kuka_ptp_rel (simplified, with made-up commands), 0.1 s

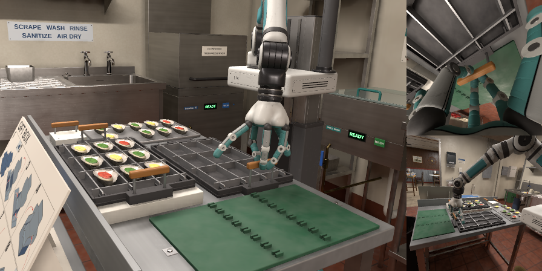R joints -45 47 85 -3 40 -35, 523 458 71, 13 8 -99, 13 99 9, 13, tips 0 -15 146, 111 -36 129, 9 12 149, -8 12 149, -111 -36 130. Torso joints 769. Base. Camera 1187 1079 377, -59 -77 -26, -80 60 3

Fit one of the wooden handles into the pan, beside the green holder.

PTP_REL {A1 0.01, A2 0.11, A3 -0.03, A4 0.00, A5 -0.08, A6 0.00}
GRIP(0.0)
